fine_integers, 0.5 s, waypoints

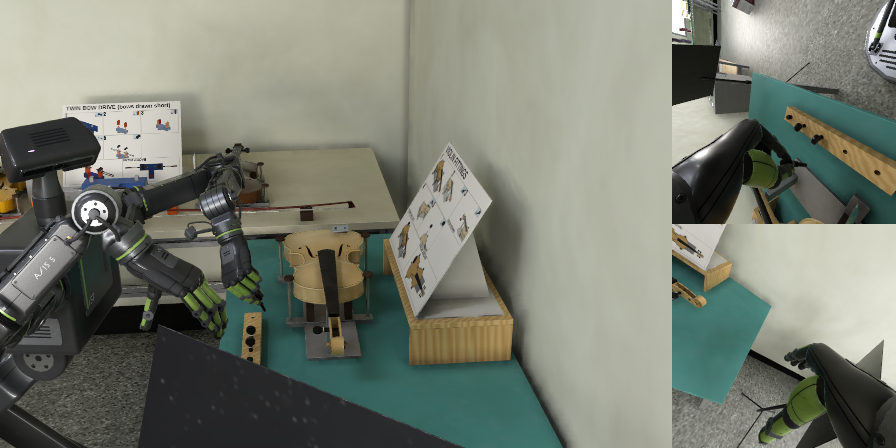R 410 -433 328, 0 0 -100, 100 0 0, 96, tips 15 -12 123, 21 106 124, 4 106 125, -13 107 122, -28 104 102. L 435 41 130, 57 18 -80, 11 95 29, 0, tips 15 -39 125, 16 -56 126, 7 -45 63, -10 -42 56, -22 -41 51. Base. Camera 738 -1493 931, -8 92 -38, 100 7 -2
41011,-43310,32816,-22192,-22194,5,9600,1494,-1202,12307,2112,10563,12425,395,10632,12533,-1255,10667,12163,-2815,10435,10224,43512,4149,13000,2605,25254,3315,0,1497,-3942,12463,1650,-5609,12582,663,-4503,6270,-969,-4200,5623,-2170,-4098,5099,0,0,0

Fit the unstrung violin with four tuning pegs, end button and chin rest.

40966,-43257,32861,-22199,-22207,1,9600,1492,-1200,12307,2112,10562,12425,393,10631,12533,-1256,10666,12164,-2816,10434,10224,46344,-318,12417,7179,21352,6304,59,1705,-5324,11936,1857,-4210,12066,662,-4509,6269,-979,-4222,5618,-2170,-4198,5099,4,47,1
